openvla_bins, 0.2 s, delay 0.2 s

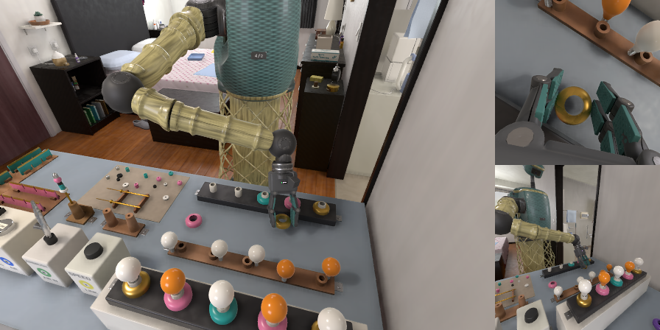R 110 166 771, 3 100 8, -100 3 -3, 51. Camera 656, -1 -79 -61

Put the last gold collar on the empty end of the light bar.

97 110 139 128 128 128 104
